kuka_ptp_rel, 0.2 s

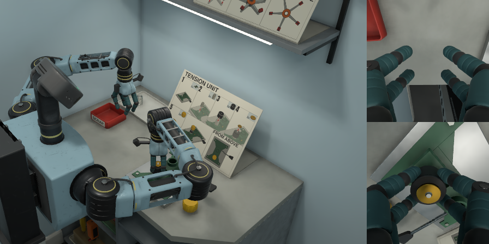R joints 86 24 -84 102 -93 95 -155, 428 -33 874, 0 0 -100, 61 79 0, 19, tips 21 -16 129, 19 19 130, -19 19 130, -19 -18 130. L joints 99 54 -85 97 96 -101 136, 489 259 956, 0 0 -100, 5 -100 0, 38, tips 19 27 131, 19 -27 131, -19 -27 131, -19 27 131. Torso joints 599. Base. Camera -365 -979 1954, 57 59 -58, 75 -66 6

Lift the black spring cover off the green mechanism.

R: PTP_REL {A1 1.05, A2 -0.30, A3 0.95, A4 -0.24, A5 1.19, A6 1.17, A7 0.13}
R: GRIP(4.0)
L: GRIP(38.1)
